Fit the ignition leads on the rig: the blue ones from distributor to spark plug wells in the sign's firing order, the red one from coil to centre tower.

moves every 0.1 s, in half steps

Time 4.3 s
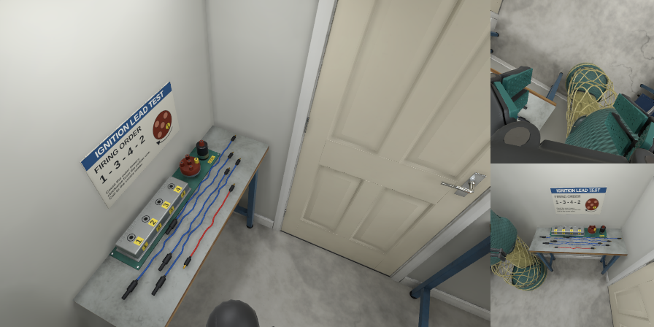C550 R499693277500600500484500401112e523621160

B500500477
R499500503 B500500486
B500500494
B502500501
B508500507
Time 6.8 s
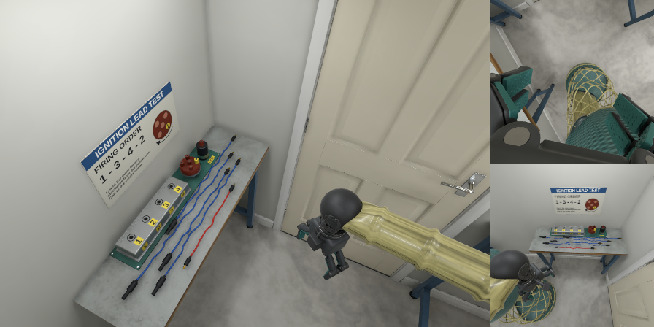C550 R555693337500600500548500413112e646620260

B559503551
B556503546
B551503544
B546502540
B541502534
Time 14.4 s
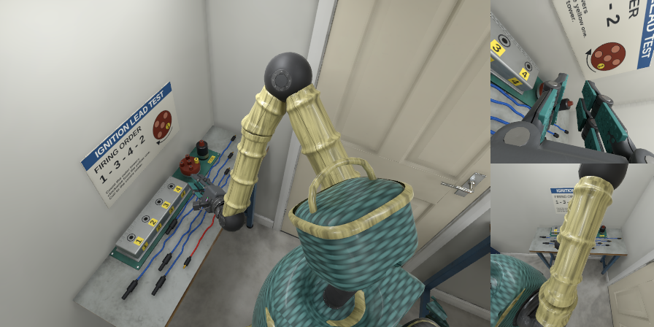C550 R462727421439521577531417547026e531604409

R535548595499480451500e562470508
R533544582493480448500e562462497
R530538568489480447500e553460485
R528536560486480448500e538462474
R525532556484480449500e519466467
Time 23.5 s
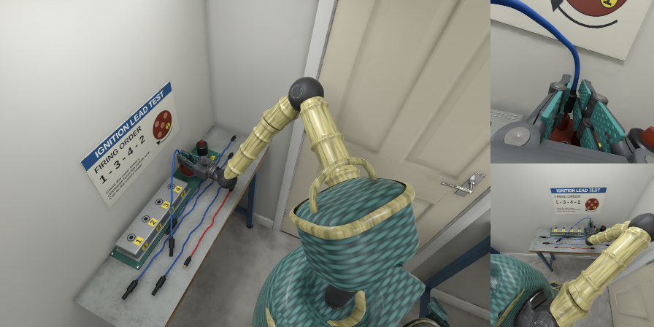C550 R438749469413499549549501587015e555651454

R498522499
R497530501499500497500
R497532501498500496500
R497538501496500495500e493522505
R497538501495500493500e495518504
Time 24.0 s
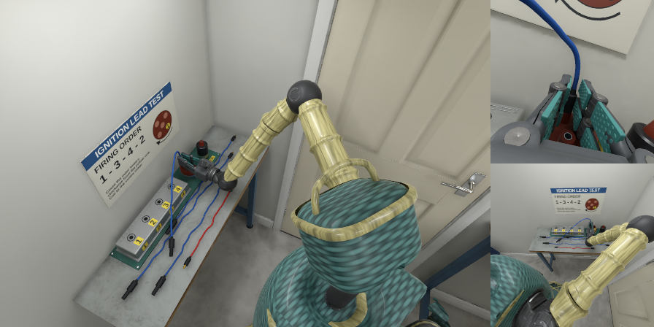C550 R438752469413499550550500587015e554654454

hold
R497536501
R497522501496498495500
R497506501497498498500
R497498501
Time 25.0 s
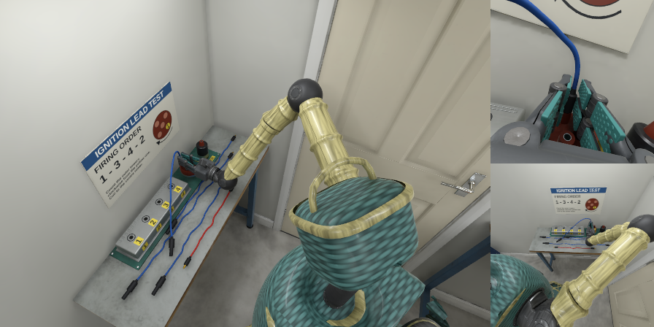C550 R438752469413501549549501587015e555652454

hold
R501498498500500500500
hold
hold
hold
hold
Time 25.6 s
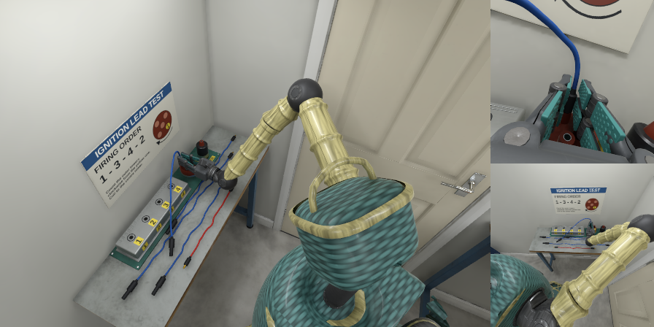C550 R438752469413501549549501587015e555652454

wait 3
R501498498500500500511
hold
hold
R500502500
hold
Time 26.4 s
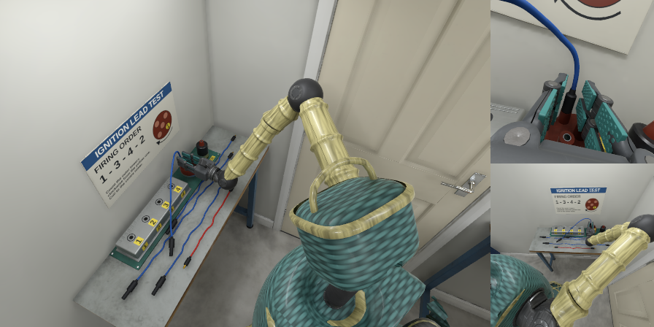C550 R438752469413501549549501587026e555652454

hold
hold
hold
R508496493502500501500
R522494485501502503500
R544492468496504500500
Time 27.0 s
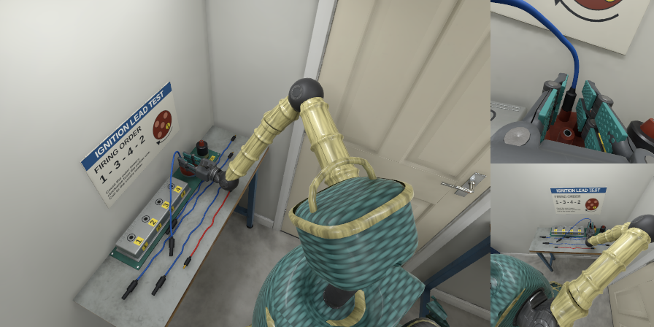C550 R441751468413500550550501587026e556652455

R557494450490508494500
R546494432478520490500
R526498420470528485505
R503502416467532481500
R491504416465534480500e445466468
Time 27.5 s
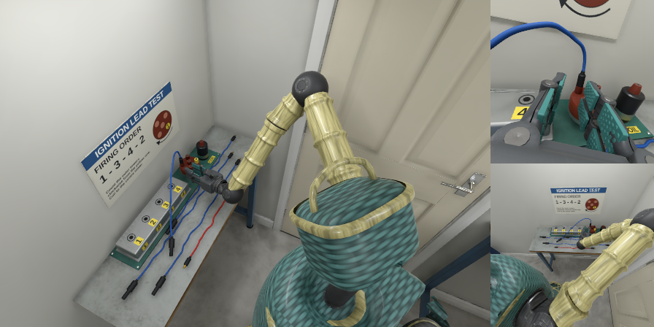C550 R450751449425521563566512574031e555643451

R486504413465534477500e441468463
R482504411465532477500e436468458
R479504405463530476500e438472459
R478504402460528477500
R479506400457524478500
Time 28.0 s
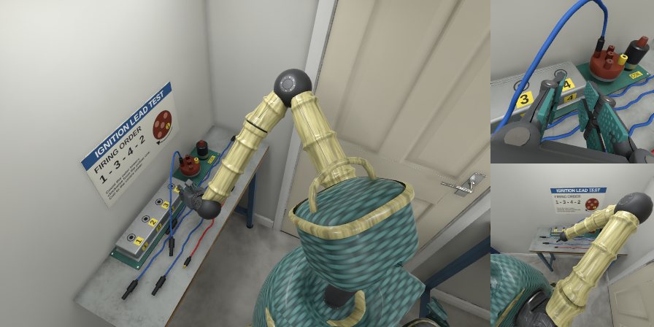C550 R446752425454557567587517546031e540635441

R479504400455522478500e466494478
R479504405454520480500e476506490
R479504409453518482500e482516499
R480504415453518485500e487526506
R483506418453518485500
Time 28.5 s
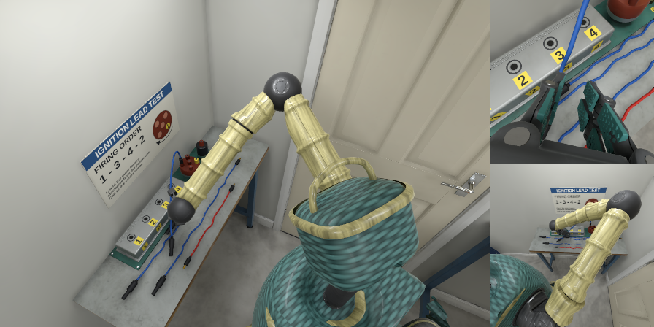C550 R441754399477587543597515521031e533637438

R482508423459516488500
R483514430465514489500
R486524448475510492500
R493534468486506496500
R498530487494504499500
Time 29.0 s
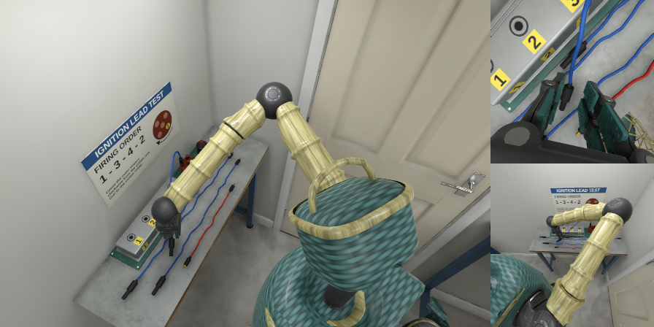C550 R438759384489598519599510507031e527647440

R500518500
R501508503497500501500
hold
R500500500500500500500
hold
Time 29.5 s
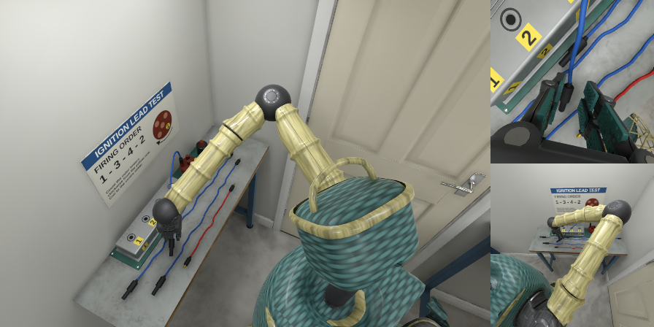C550 R438762384489598518599510506031e527649440

hold
hold
R498508499
R496518500
R493528500509500501500
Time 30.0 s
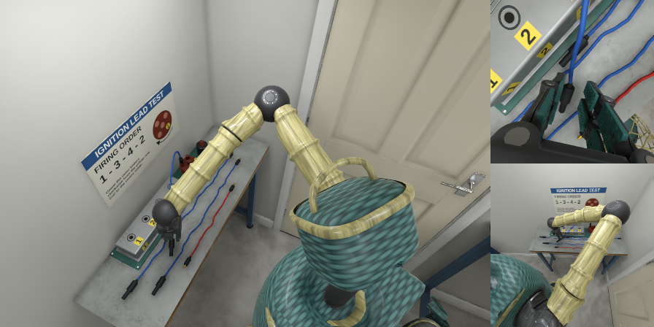C550 R437764384490598518599509506031e526650440

R490532501516500500500
R492532502513500501500
R495530504509500501500
R499520506
R500512504
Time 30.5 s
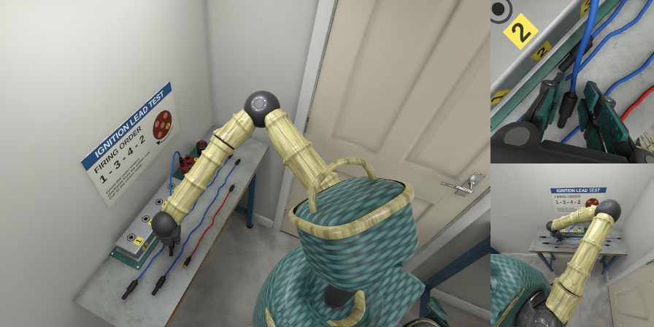C550 R436772385490596527599509507031e518652436

hold
R498502499
R498500499500500500469
hold
hold
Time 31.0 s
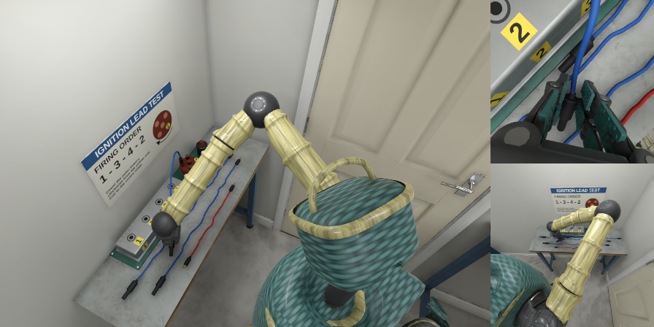C550 R435773385489596527599509507021e518652436

hold
hold
hold
R500486500
R502470501502498501500
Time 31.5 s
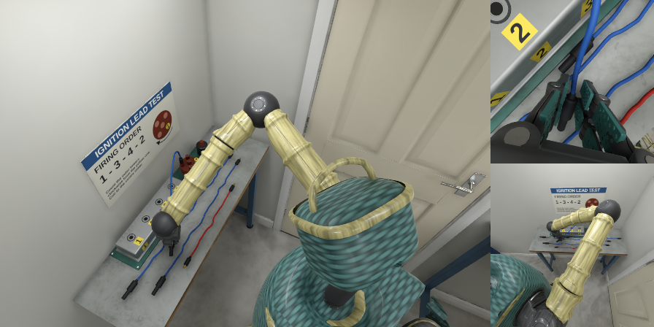C550 R435772385489596527599509507020e518652436

R501446505510492503500e516462496
R502426517519486507500
R506426538532480509500
R510436559540476511500
R511452576541474512500
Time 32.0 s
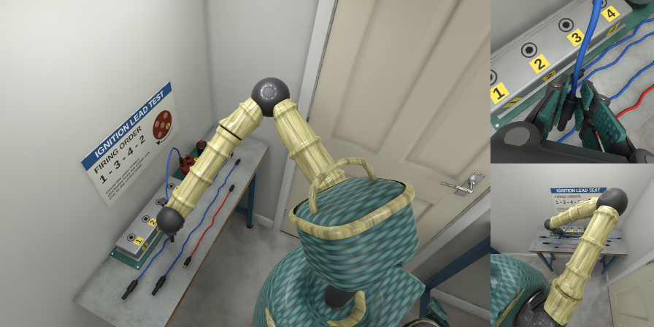C550 R437754393477586545596513524020e524635432

R513466589541474512500
R514474596542472515500e538470506
R513474598541470517500e549482519
R514474599537470517500
R514478596534466517500
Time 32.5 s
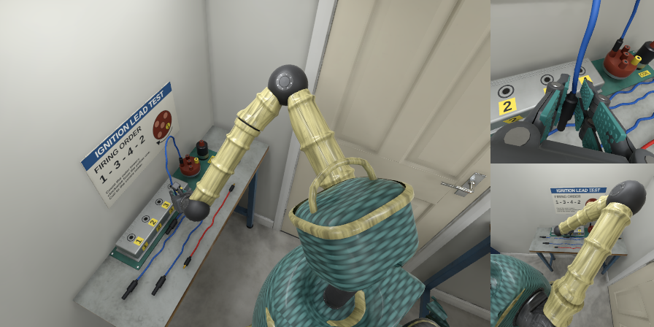C550 R440746419451560564583511554020e537627434

R505482591531464518500
R494490587529464517500
R479500571526468515500e547540543
R470508556522472513500e527546537
R464512542520478509500e505544526
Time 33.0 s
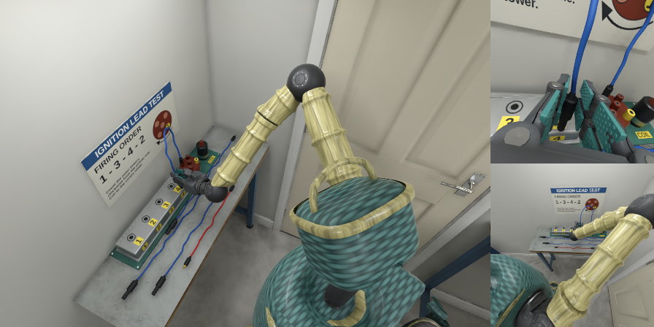C550 R437744441425534556561504579020e551634445

R462514529515486506500
R470512520507492504500
R482508511503496502500
R493502505502498501500
hold
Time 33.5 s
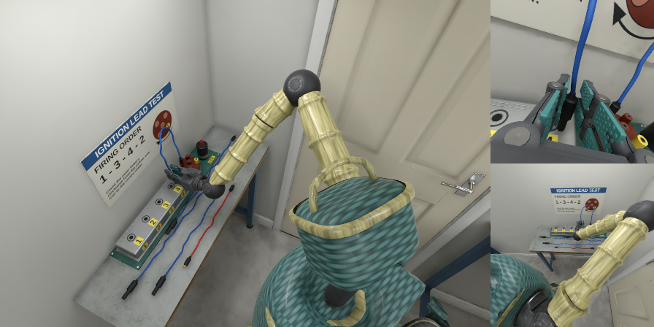C550 R431746446419527553555500584020e549640447

hold
hold
hold
R499502495501500505500
R494504490504500509500
R492506491507500511500
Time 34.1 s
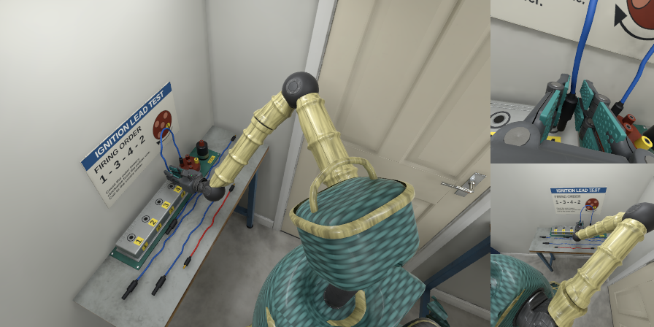C550 R430747445418523553555500584020e549642448

R490504490507500511500
R493504489507500511500
R494504490506500510500
R496506491503500506500
R496506495502500504500
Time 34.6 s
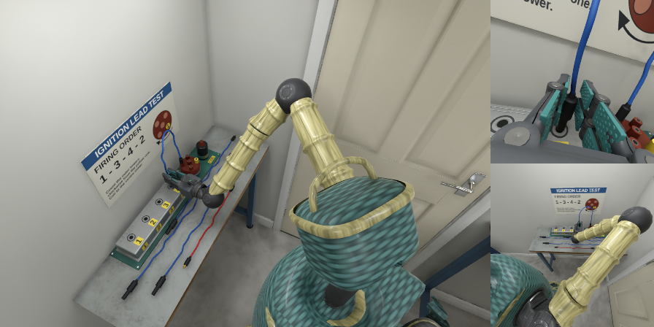C550 R428748442417513554555500584020e544649449

R497508498
R499512497
R501514498
R500516500
R500520500
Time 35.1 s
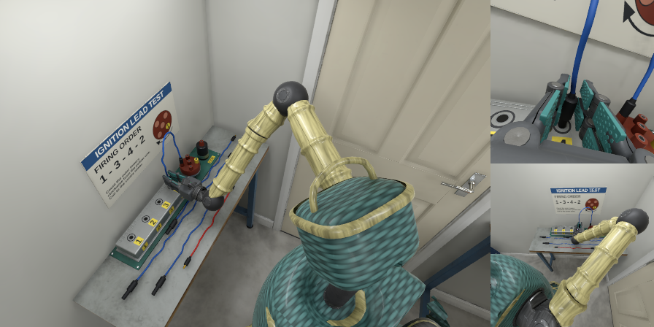C550 R428752442417512554555500584020e542652450

R500520500
R500526500
R500534500498500499500
R500534500497500498500e496528507
R500544500496500495500
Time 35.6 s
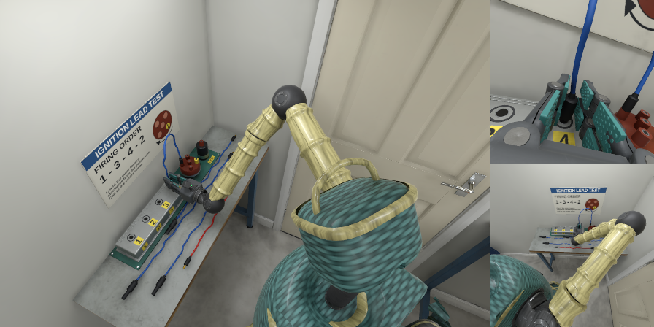C550 R428755442417510555555500584020e541656451

R499552502493500492500
R497548501
R500538500493498492500
R500536500493498492500
R499520502495498493500
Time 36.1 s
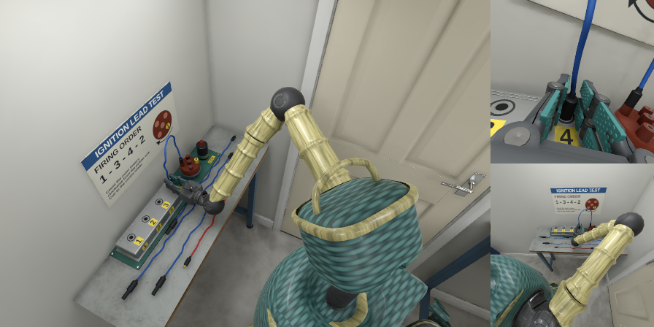C550 R428757442417510555555500584020e540658451

R497504501498498496500
R497498501
R497494501
R498492499
hold
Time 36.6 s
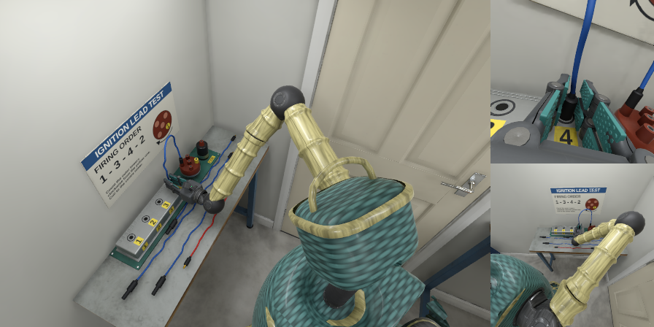C550 R428757442417512554554501584020e541657451

hold
R501498498500500500500
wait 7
R501498498500500500511
hold
hold
hold
hold
hold
hold
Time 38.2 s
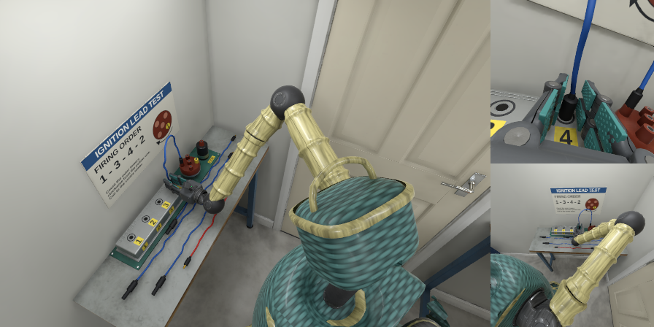C550 R428757442417512554554501584032e541657451

R500502500
hold
hold
hold
R509496492
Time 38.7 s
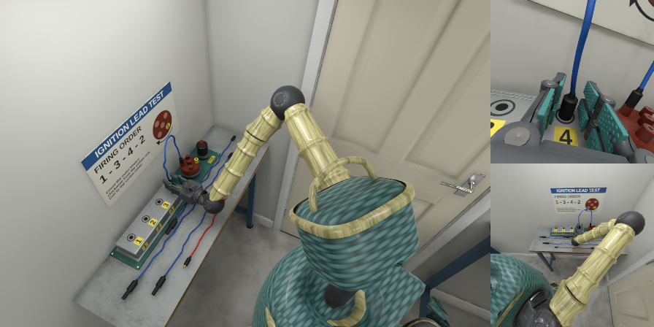C550 R428757442417512554554501584031e541657451

R523492484501500498500
R550492478502498492500
R571492474502494485500
R578494490507486472500
R574498513510480459495e557410482
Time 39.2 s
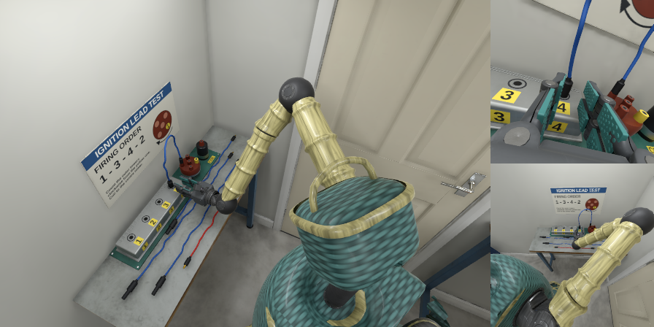C550 R443756437416521550549491587031e548646450

R562500529510476455500
R554502538510474455500
R550502545510472455500
R551502548507472456500
R551502551507470456500
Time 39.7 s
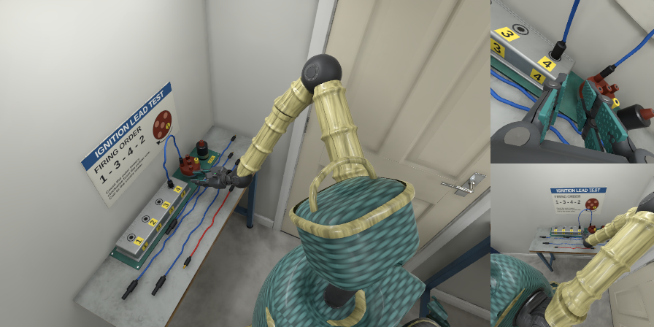C550 R458756448420551532517468593026e562622441

R551502551508470458500
R551502551508470458500
R551502551506470457500
R551502551506470457500
R551502551508468458500
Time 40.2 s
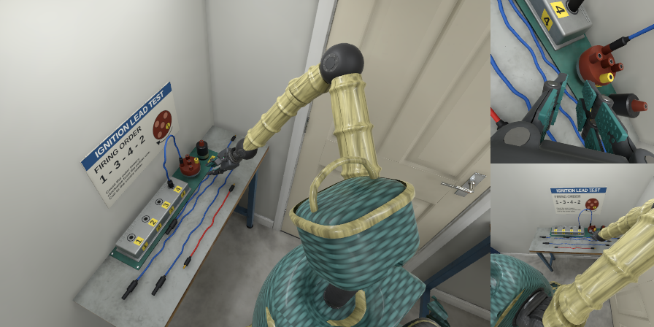C550 R471757460437576517480463591026e572612436

R550502553506468457500
R551504551505468459500
R550504550505466459500
R548504549503466460500e503514511
R546504545502466462500e491518511
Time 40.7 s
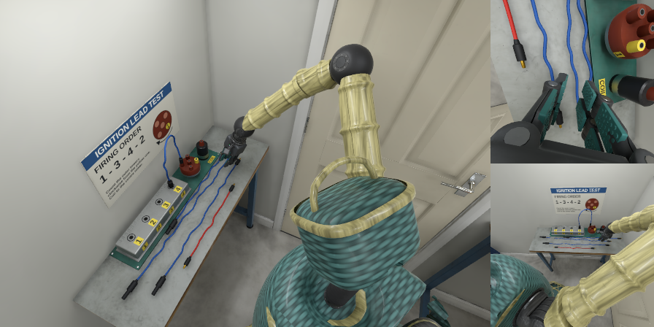C550 R486758475467594506440474575026e578614439

R540510542501466463500e485522514
R538522538500468468500e474528517
R532536533500474472500e468534519
R517546519499482478500e462536517
R501548505498488487500
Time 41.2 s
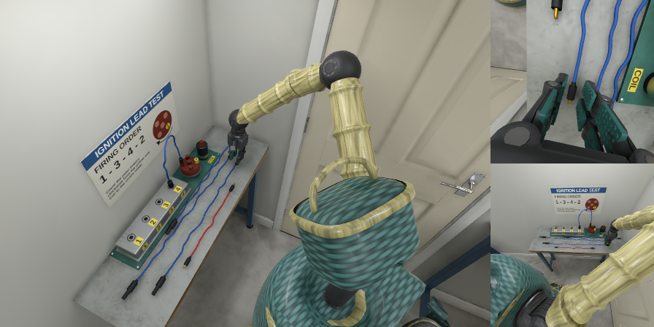C550 R497765486497600500416498554026e573623444

R497536498
R497520498501498498500
R498508496
hold
R498500499
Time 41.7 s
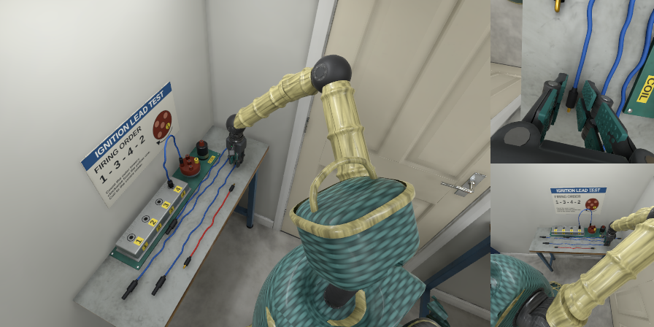C550 R497771486500600500414500551026e569626445

hold
hold
hold
R499504502
R500510504
R500520507500496500500
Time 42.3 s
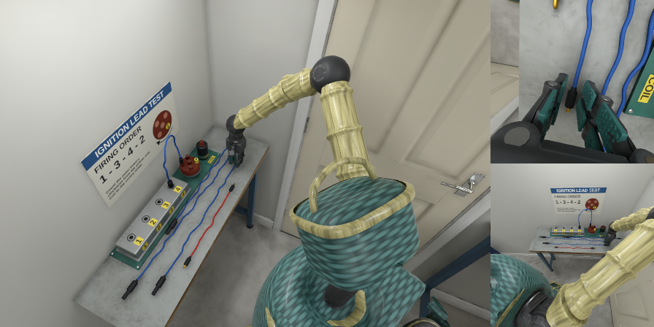C550 R497772486500600500414500551026e568627446

R500526507500492500500
R500526504500492500500
R499522502
R500516500502498501500
R500508500
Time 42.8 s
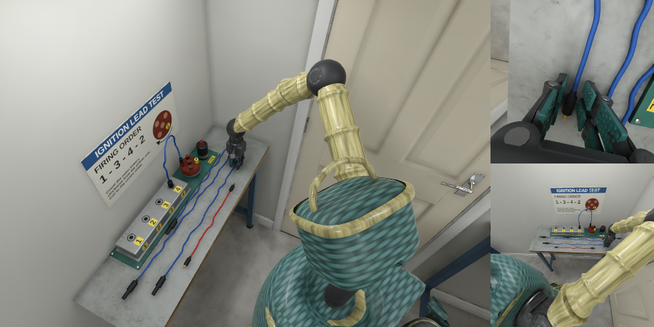C550 R497778487500600500411500546026e567631448

R500504500500500500475
hold
hold
R501504498
hold
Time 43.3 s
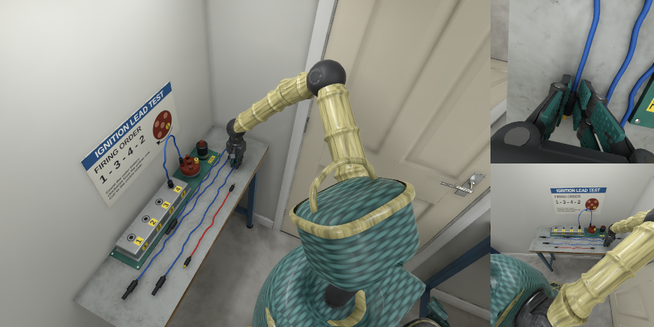C550 R496778488500600500411500546014e567632448

hold
R501488498
R499468497501504503500
R495444497503512511500
R490432494506522522500
R481434493507532532500
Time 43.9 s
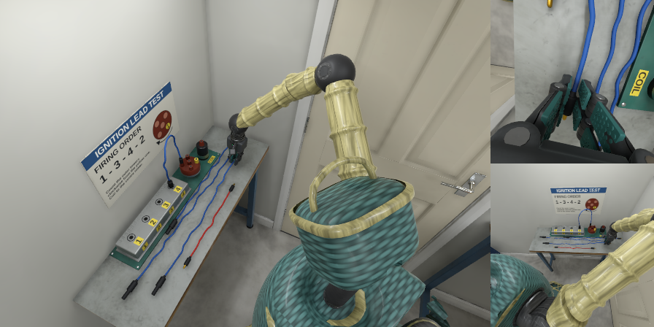C550 R495768487491600503417491554014e573624445

R473446491506538538500
R464456486504538541500
R458460485502536545500
R454464483499536546500
R453470482497536545500
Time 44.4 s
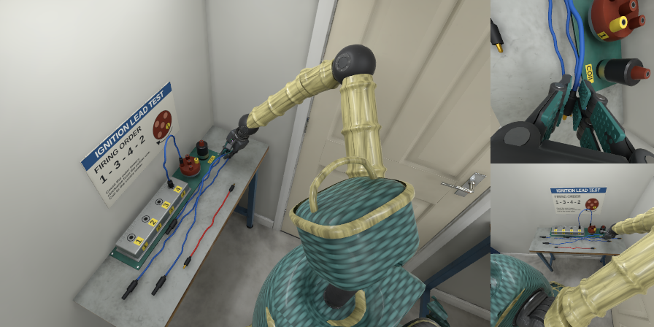C550 R485755484456589515451462578014e581614439

R451472481496534546500
R448474479495532548500
R447474480493530547500
R448476481492530549500
R448476481491528551500
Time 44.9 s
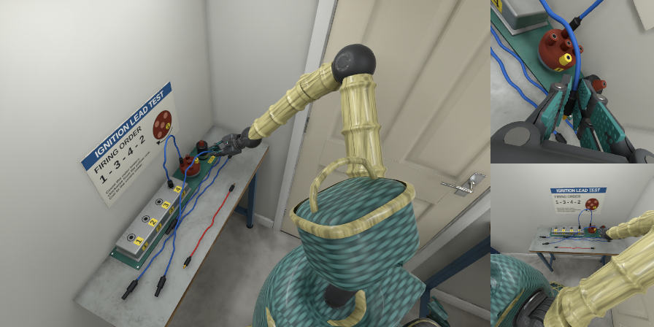C550 R471748479429564529496455589014e580615439

R448476481490526550500
R446480485489524551500
R444484488488522553500
R445488496488518553500e522610561
R448492502487516550500e515616557
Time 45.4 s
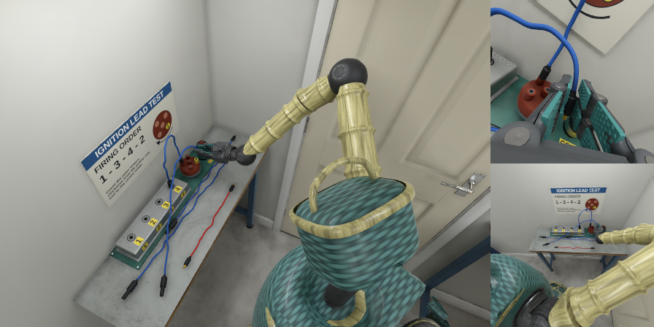C550 R457742475414530542535473590014e584634452

R454498508487514546500
R457504510489510542500
R461510512492506534500
R465512517494504526500
R473510514497502517500
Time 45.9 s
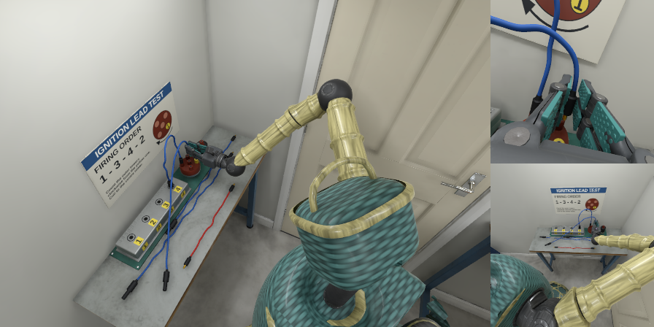C550 R445743479413503549549497587014e582658461

R482508508498502508500
R490502501498500503500
hold
R500500500
hold
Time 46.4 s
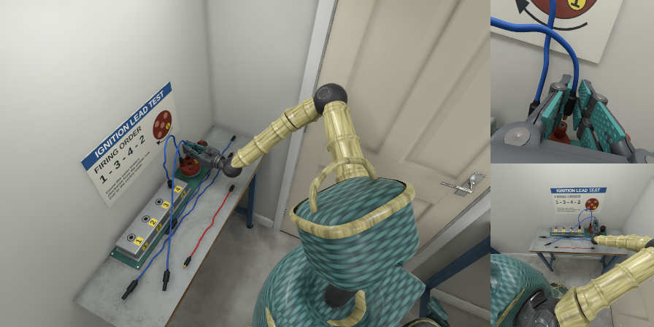C550 R443744480413500549549500587014e580662462

hold
hold
hold
hold
hold
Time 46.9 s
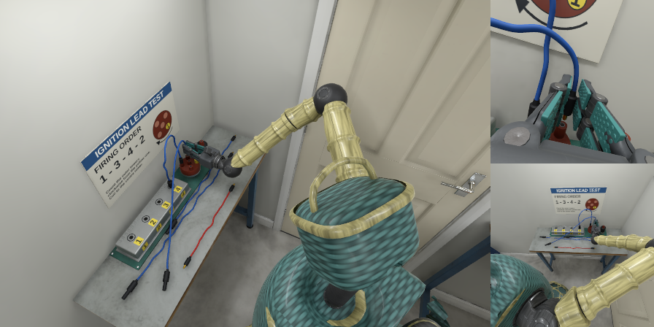C550 R443744480413500549549500587014e580662462

hold
hold
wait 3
R498504499
R497508501
R496510502500502500500
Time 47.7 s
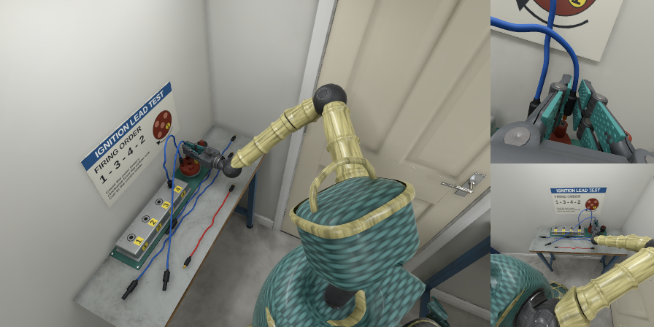C550 R443745480413500549549500587014e579662462

R497508501
R498508499
R498510499
R498512499
R498514499
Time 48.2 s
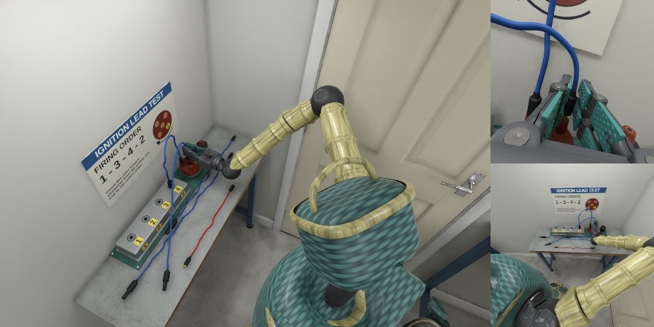C550 R442748481413500550550500587014e578664462

R498516499
R501518498
R500528500499500497500
R500536500498500496500
R500538500494500494500
